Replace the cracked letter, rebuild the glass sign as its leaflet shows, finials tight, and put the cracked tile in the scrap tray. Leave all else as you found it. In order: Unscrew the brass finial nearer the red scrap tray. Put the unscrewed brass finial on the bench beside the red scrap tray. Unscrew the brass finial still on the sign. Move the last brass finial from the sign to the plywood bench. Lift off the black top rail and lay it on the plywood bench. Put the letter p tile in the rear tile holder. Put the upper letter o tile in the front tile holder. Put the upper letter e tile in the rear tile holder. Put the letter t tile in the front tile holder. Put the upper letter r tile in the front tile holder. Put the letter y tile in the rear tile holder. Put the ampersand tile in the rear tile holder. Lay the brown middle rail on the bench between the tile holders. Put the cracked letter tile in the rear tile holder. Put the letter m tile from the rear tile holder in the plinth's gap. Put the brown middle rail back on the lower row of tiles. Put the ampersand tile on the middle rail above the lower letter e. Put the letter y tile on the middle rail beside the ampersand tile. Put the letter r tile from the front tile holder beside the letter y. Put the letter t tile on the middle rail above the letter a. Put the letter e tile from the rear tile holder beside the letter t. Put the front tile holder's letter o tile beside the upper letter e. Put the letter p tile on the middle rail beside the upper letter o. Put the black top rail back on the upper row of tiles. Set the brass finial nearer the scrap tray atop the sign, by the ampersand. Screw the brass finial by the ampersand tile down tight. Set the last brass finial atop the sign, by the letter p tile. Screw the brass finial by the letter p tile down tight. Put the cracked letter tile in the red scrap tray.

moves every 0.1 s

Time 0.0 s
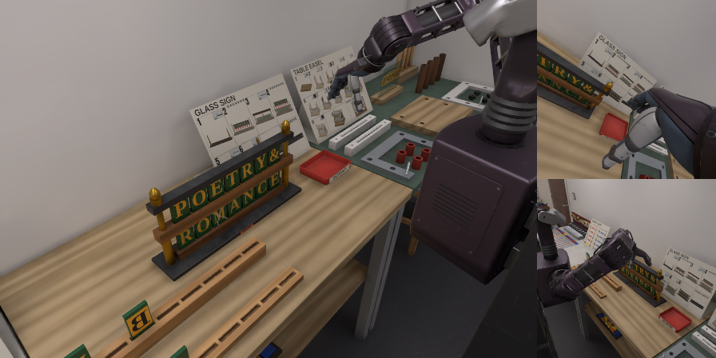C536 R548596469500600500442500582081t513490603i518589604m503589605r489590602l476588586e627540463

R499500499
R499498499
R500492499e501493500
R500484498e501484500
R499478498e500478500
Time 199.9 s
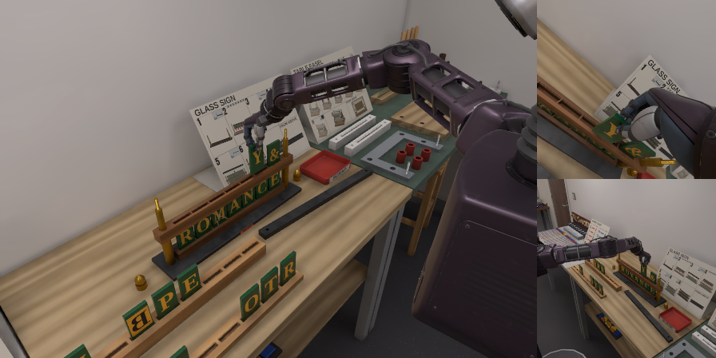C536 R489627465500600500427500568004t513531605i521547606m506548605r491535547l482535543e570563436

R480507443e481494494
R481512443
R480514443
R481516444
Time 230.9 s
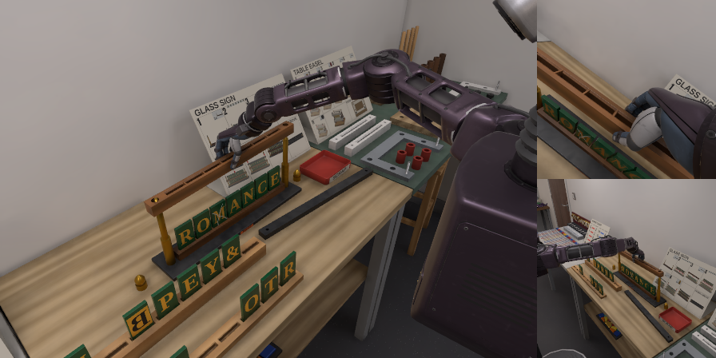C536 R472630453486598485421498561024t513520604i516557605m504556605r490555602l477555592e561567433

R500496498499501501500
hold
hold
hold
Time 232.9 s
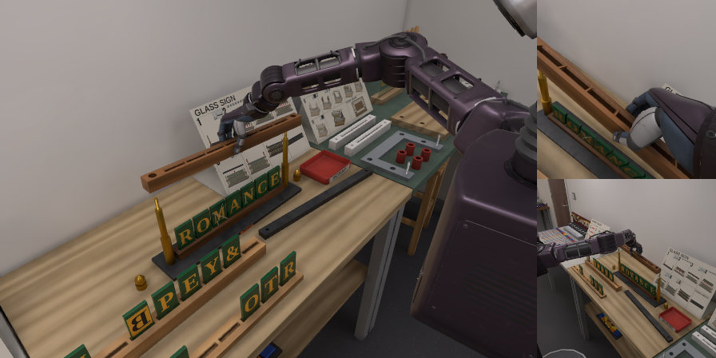C536 R478617448485598485420498560024t513521604i516557605m504556605r489555602l477554592e567559435

R538517467500497500500
R540527466500497499500
R539534466500496499500e529514506
R538539467500496499500e528519505
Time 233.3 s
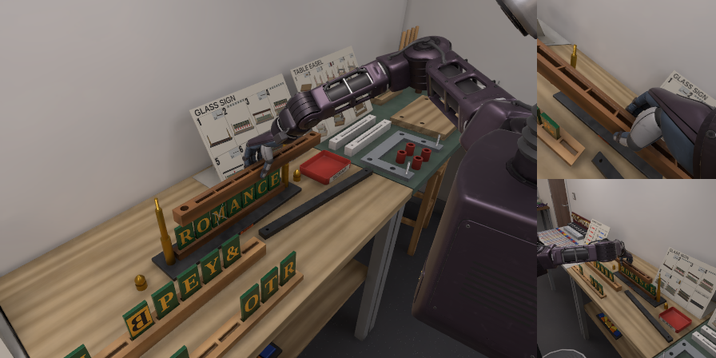C536 R494628435486598485417497556024t512521604i516557605m504556605r489555602l477554592e581562438

R536542469500496500500e523524503
R533545471500497500500
R530548474500497499500
R525550478
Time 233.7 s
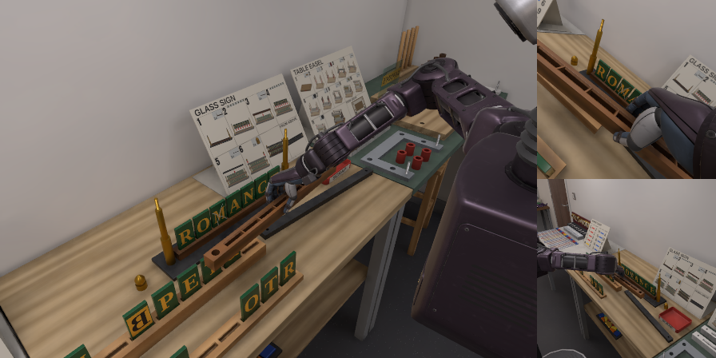C536 R507647425487598484415498553024t512521604i516557605m504556605r489555602l477554592e589573439

R519551484499498499500
R511548490e498530496
R504539496500499500500e494523496
R499527499e493515497
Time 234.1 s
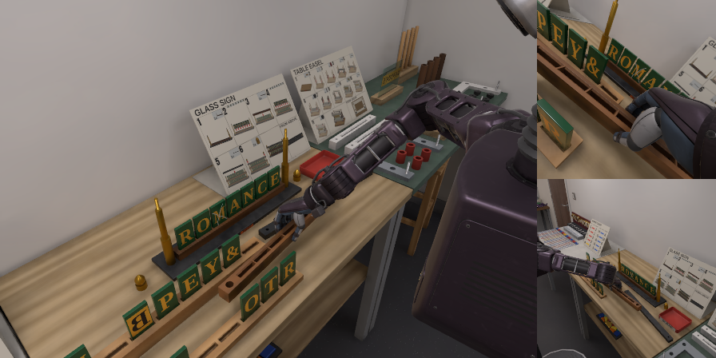C536 R511666422488598483414498552024t512521604i516557605m504556605r489555602l477554592e589585438

R498515501
hold
hold
hold
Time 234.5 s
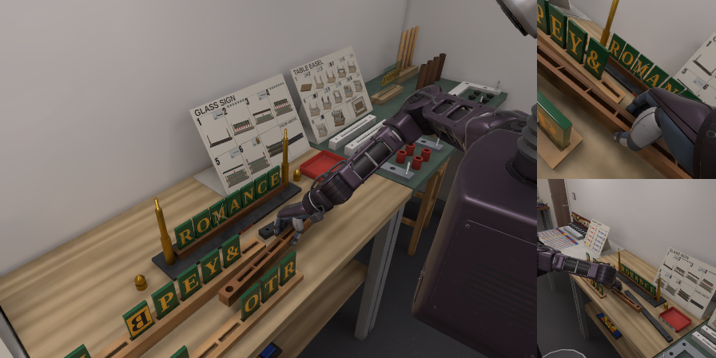C536 R510668422488598483414498551024t512521604i516557605m504556605r489555602l477554592e587588437

R500499499501503500500
R500500499501506499500
R500500499501506499500
R500499499501505499500
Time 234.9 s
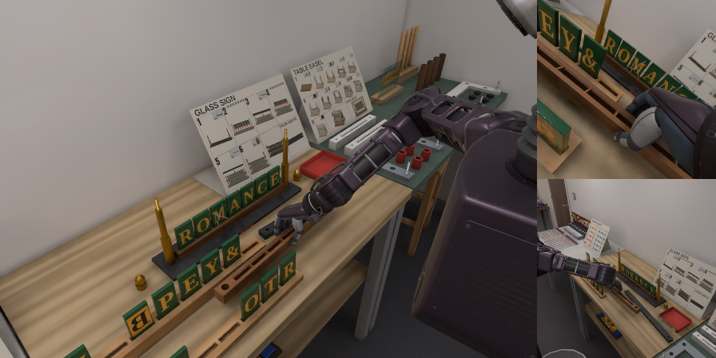C536 R510669422488598485418498557024t512521604i516557605m504556605r489555602l477554592e587589437

hold
R500499498
hold
hold
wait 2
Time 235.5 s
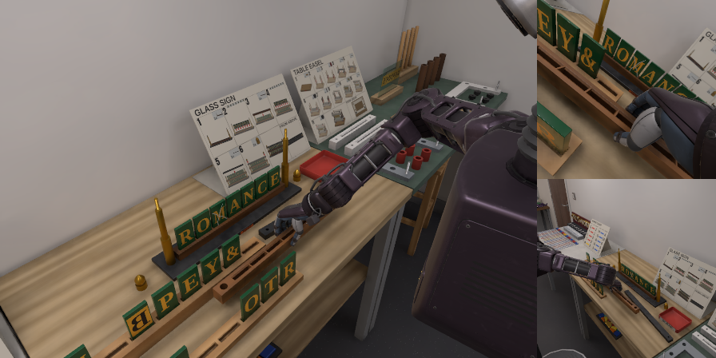C536 R510669422488598486419498558024t512521604i516557605m504556605r489555602l477554592e587589437

hold
R500499499
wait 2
R500500499
R500502498
R500505498
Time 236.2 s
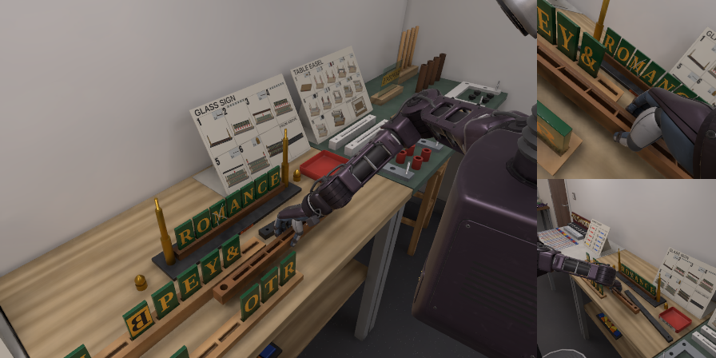C536 R510670422488598486419498558024t512521604i516557605m504556605r489555602l477554592e587590437

R500509498
R501511499
R501511499
R500511499
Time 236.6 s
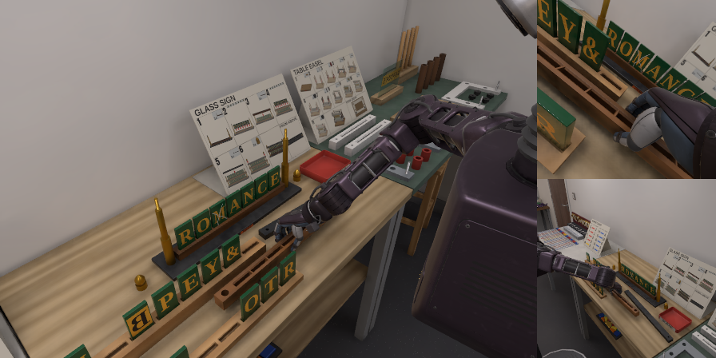C536 R510675422488598486419499558024t512521604i516557605m504556605r489555602l477554592e586593436

R500511499
R500511499
R500510499
hold
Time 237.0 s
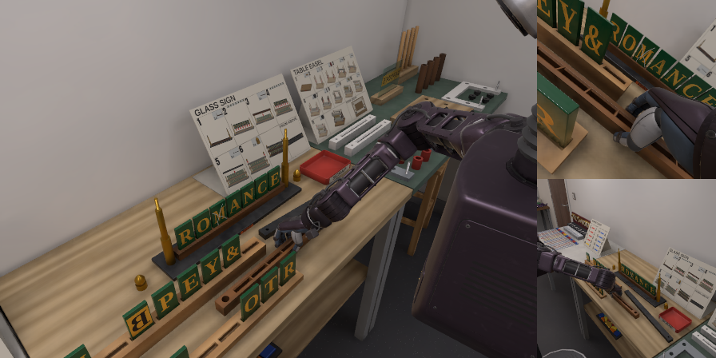C536 R510679422488598486419498558024t512520604i516557605m504556605r489555602l477554592e585596435

R500501499
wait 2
R500501499t503519494i500489497m500494498r500497499
Rt500499500i500499500m500499500r500499500
Rt500498500i500502500m500502500r500502500l500502500
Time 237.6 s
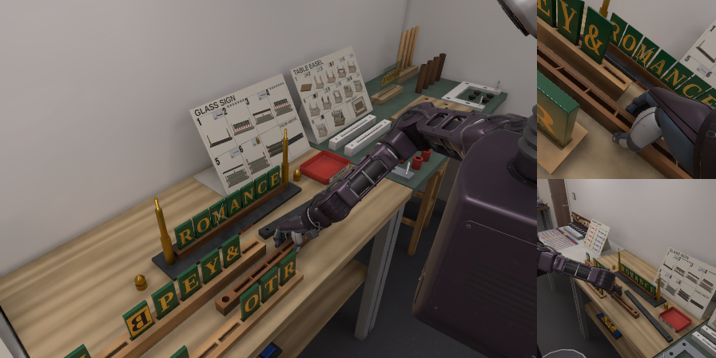C536 R510679422488598486419498558026t513518604i516558605m504557605r489555602l477554592e585596435

Rt499497500i500504500m500504500r500505500l500505500
Rt500492500i500510500m500510500r500511500l500512500
Ri501510500l500512500
Rt500496500i501504500m500505500
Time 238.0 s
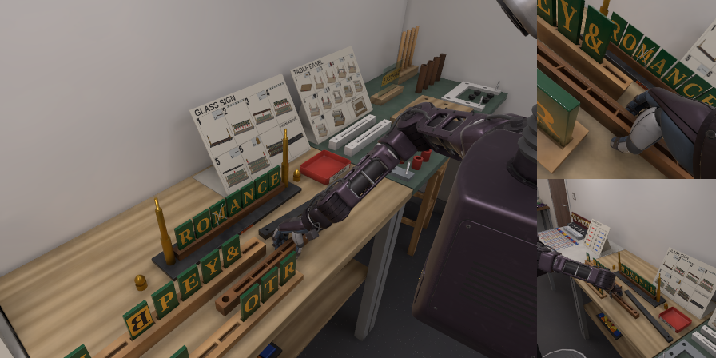C536 R510679422488598486419498558043t513511604i517568605m504566605r489565602l477566592e585596435

Ri501499500
Rt500502500
hold
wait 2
R500494499
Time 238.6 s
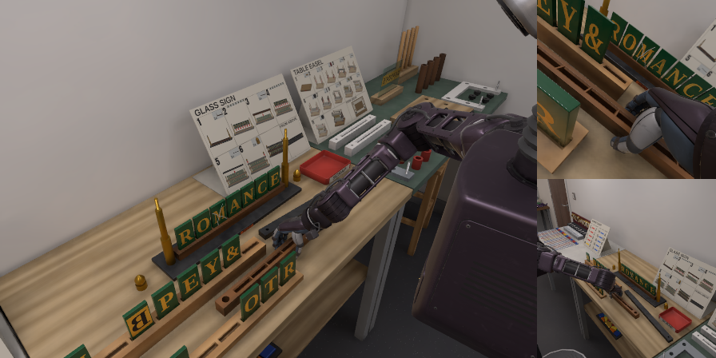C536 R510679422488598486419498558040t513513604i517566605m504566605r489566602l477568592e585596435

R500485499e501488504
R500481500
R500483499
R500489498
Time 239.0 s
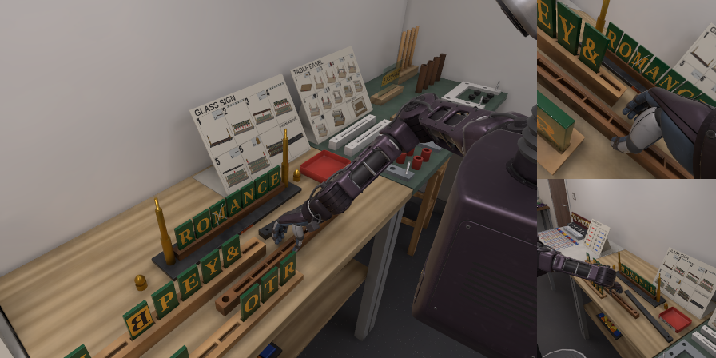C536 R510673422488598486419498558040t513513604i517565605m504566605r489566602l477568592e586592436

R500495499
hold
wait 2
Ri500501501
Rt500495501i501507501m500503500r500495498l500498500
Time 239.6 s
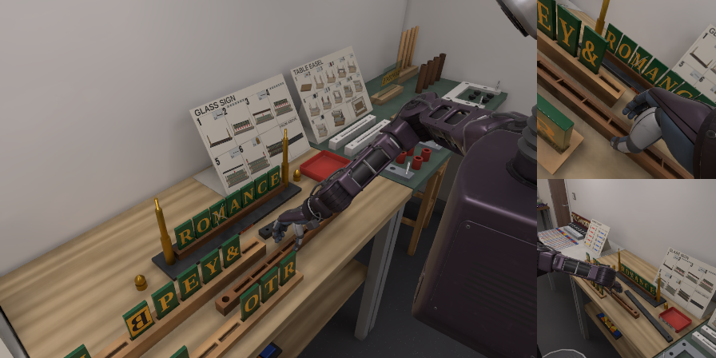C536 R510672422488598486419498558041t513513604i517566606m504566605r489566602l477568592e586591436

Rt500486501i502515501m501511501r501481490l502486497
Rt500480499i502519499m501519500r502468470l505470485
Rt500482498i502516498m502520500r502473462l505467467
Rm501513499r501487466l502480463
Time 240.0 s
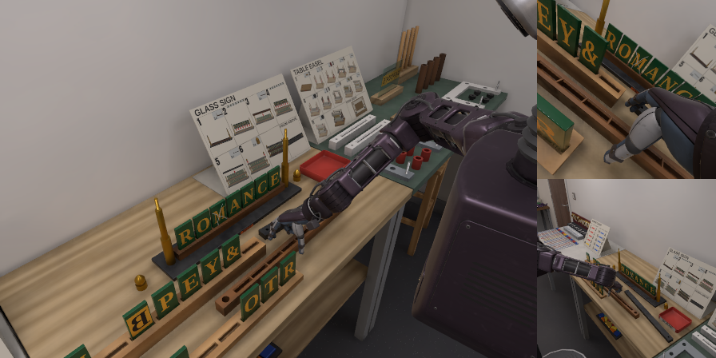C536 R510672422488598486419498558081t512492604i520587605m505586606r491533568l482534569e586591436

Rl500494475
Rl500501490
Rr500501497l500501497
R498493499t500516501i500489501m500489500l501500498
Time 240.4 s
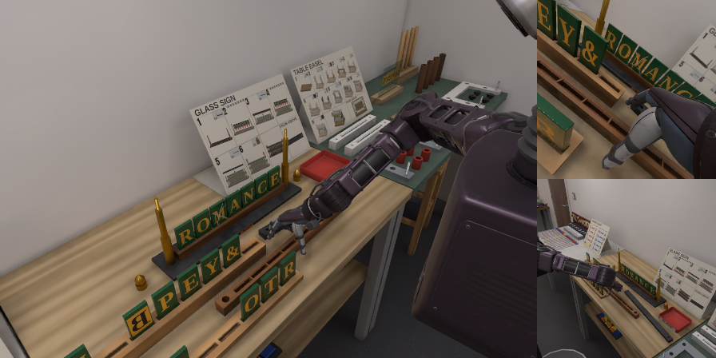C536 R510672422488598486419498558081t512490603i520588605m505589605r491534556l481533552e586591436

R495482501501501499500m500488500l501500498
R486471504t500514501i500488500m500489500
R475466508502502498500t500511500i500490500m500488500
R464465512503502498500t500513500i500489500m500488500e470476501
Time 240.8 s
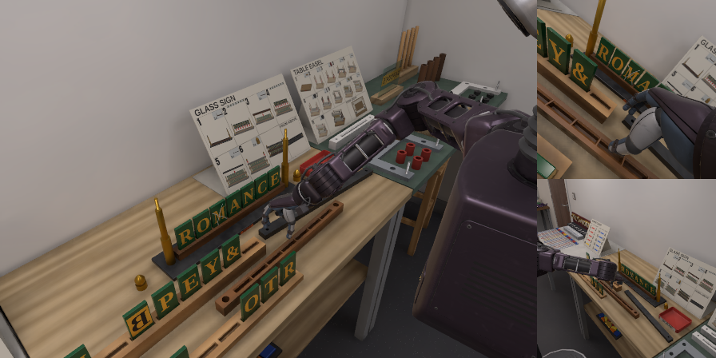C536 R503660425489599488420499560051t512509605i520572606m505573606r491534555l482533550e583585437

R458469515504503497500t500512500i500488500m500488500
R454474517504504496500t500504500i500489500m500489500
R453479518505505495500t500503500i500495500m500495500
R451484520505505495500t500500499m500499500e451488485
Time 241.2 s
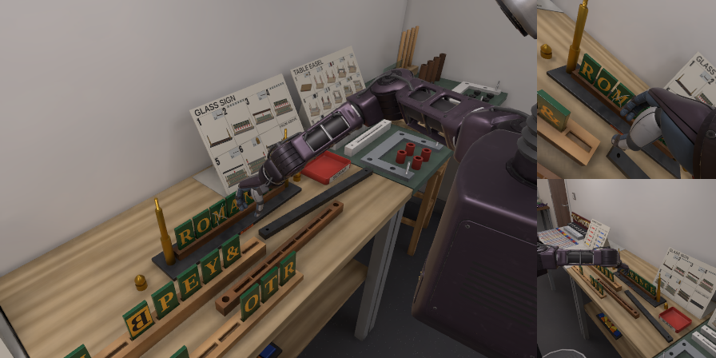C536 R485651433495600494424500565032t512517605i520561606m505562606r491534555l482533550e567578435

R451489521505504496500t501515497i499493499m500494498r500500499l500500499e453492482
R455494521504503497500t500502500i500498500m500498500r501500500l501500500e457500480
R463500519504503497500t501514497i499491498m500491498r500500499l500500499e462507479
R473503515t500495501i500502500m500501501r500500501l500500501
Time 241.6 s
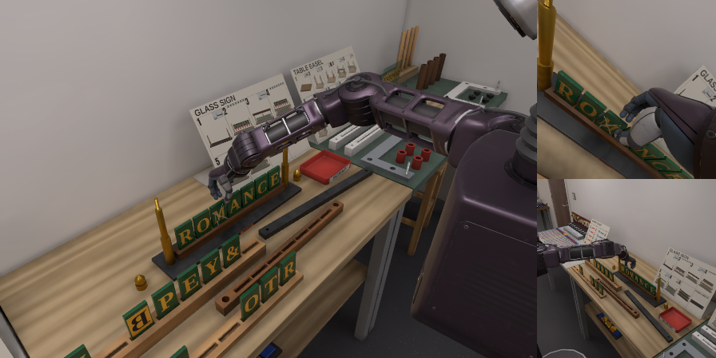C536 R467649441500600499427501568016t513527603i519555605m505556604r492534555l482533550e548577427

R483505510t500495501
R491504506501501500500m500504501
R497502502
R500501499501500500500
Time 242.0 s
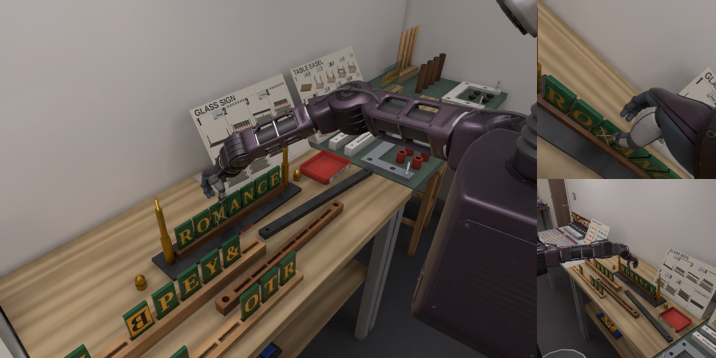C536 R464651444500600500427501569027t513520605i519559605m505559605r492534556l482533551e543580423

hold
hold
R500505499t500506500i500496500m500495500
R501511499
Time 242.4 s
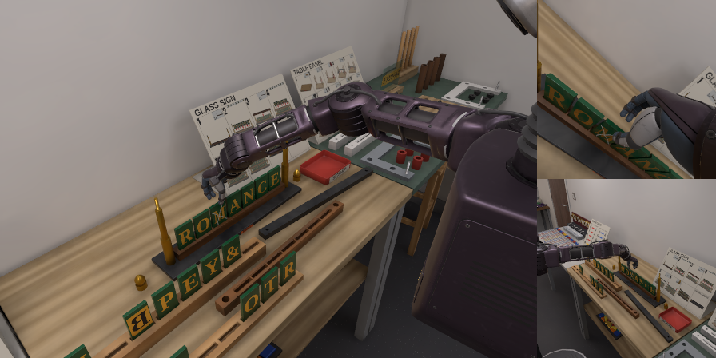C536 R464652444500600500427500568023t513522605i520557605m505557605r492534556l482533551e543580423

R501516499t500506500i500496500m500495500
R501517499t500505500i500496500m500495500
R500511498t500505500i500496500m500495500
R500504498t500505500i500495500m500495500
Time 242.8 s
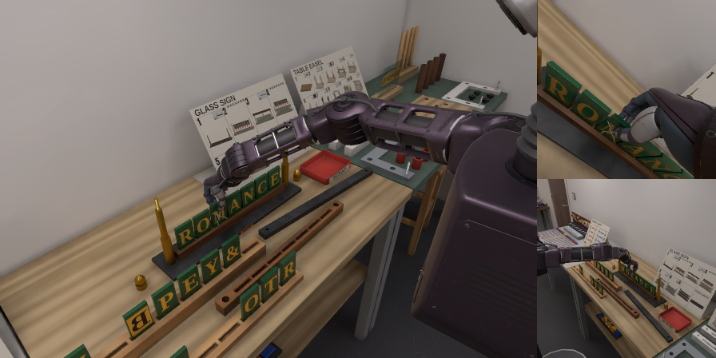C536 R464658444500600500427500568011t513528605i520552605m505551606r492534556l482533551e542584422

R500500499501500501500t500505500i500495500m500494500
Rt500505500i500495500m500494500
Rt500501500i500495500m500499500
Ri500495500m500500499
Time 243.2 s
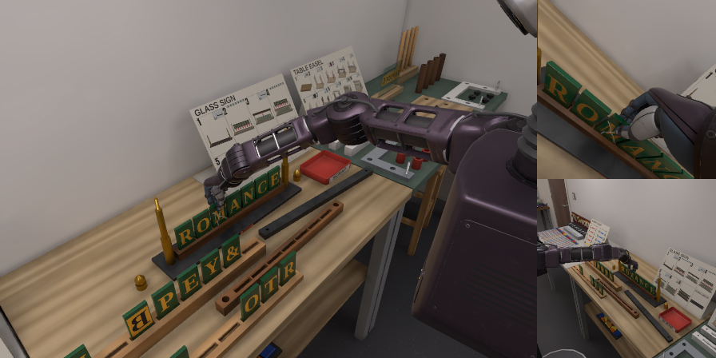C536 R464658444499600501427499568006t513529605i520548606m505548606r492534556l482533551e542585422

Rt500506498i500499499m500496498l500500499
Rt500512497i499498499m500494498r500500498l500500498
Rt501515495i499496498m500493497l501500498
Ri499495498r500500497l501500498
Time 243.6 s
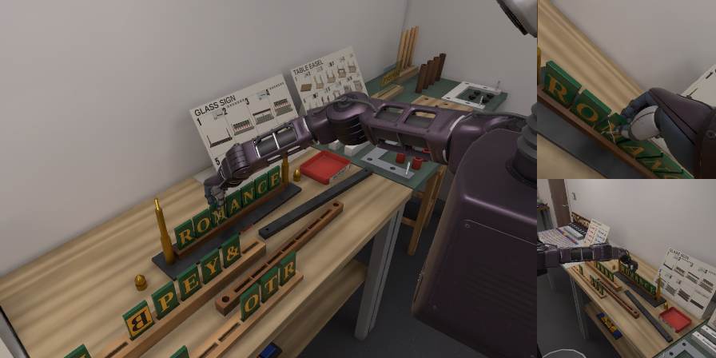C536 R464658444500600501427499568004t513531605i520548606m506547606r492534554l482533549e542585422

Rt501512496m499493497l501501498
R500495498r500500498
R500487498r500500498l500500498
R500480499
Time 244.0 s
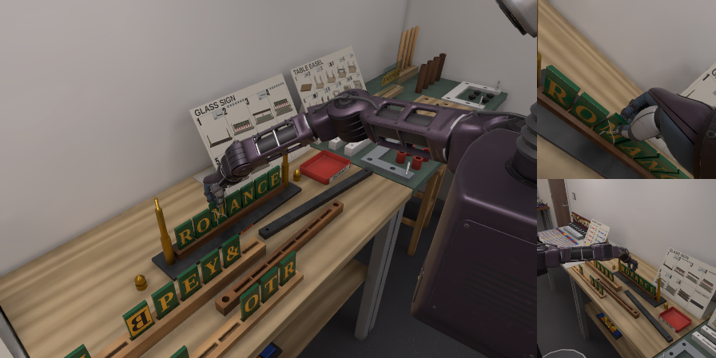C536 R464655444500600501427499568004t513531605i520548605m505547606r492534552l482533547e543583422

R500478499r500500498l500500498
R500477498e502483504
R500477498r500500498l500501498
R500477499
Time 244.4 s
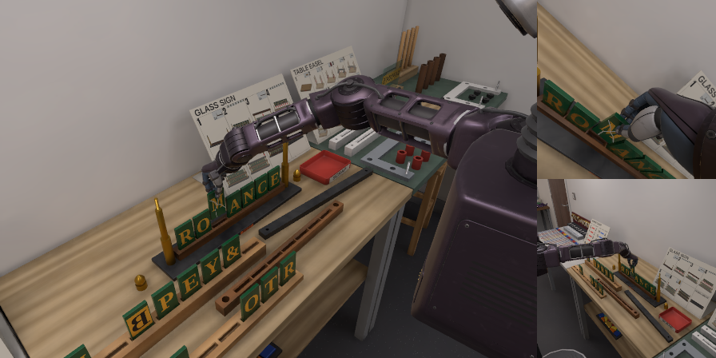C536 R464646444499600501427499568004t513531605i520548605m505547606r492534550l482534544e544577424

R500478499r500501498l500501498
R501478499
R501478498
R502479496
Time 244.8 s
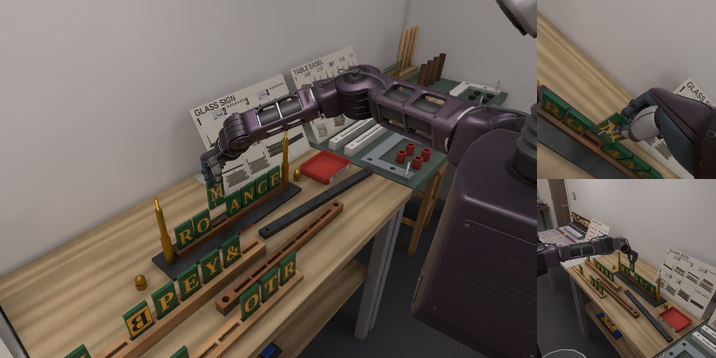C536 R464637444499600501427499568004t513531605i520548605m505547606r492535548l482535543e546572426

R505481493m499492497r500501499
R513491485
R523504475e516491509
R531517466
